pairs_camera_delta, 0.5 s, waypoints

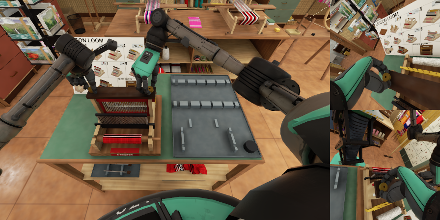R -57 -82 554, 0 60 80, -58 65 -49, 20, tips 14 30 124, 24 65 125, 6 65 125, -10 40 60, -21 40 54. L -274 -82 552, -1 63 78, 70 56 -44, 21, tips 16 -28 125, 24 -64 125, 7 -65 125, -10 -40 61, -21 -40 55. Base. Head -20 51. Camera 1428, 1 -62 -79

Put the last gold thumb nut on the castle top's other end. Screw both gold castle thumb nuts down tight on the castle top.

R: position x=+0 y=+1 z=+0 rotation rx=-0.1 ry=+38.5 rz=+50.9 grip=-15 thumb thumb_x=+2 thumb_y=+11 thumb_z=-3 index index_x=-1 index_y=-5 index_z=-1 middle middle_x=+0 middle_y=-5 middle_z=-1 ring ring_x=+0 ring_y=+1 ring_z=-3 little little_x=+0 little_y=+1 little_z=-2 | L: position x=-1 y=+0 z=-1 rotation rx=-0.4 ry=+39.9 rz=+50.0 grip=-16 thumb thumb_x=+0 thumb_y=-12 thumb_z=-4 index index_x=-1 index_y=+6 index_z=-2 middle middle_x=-1 middle_y=+6 middle_z=-2 ring ring_x=+0 ring_y=-1 ring_z=-4 little little_x=+0 little_y=-2 little_z=-4 | base forward=+0 left=+0 turn_left=+0.0 | head pan=+0.1 tilt=+0.0
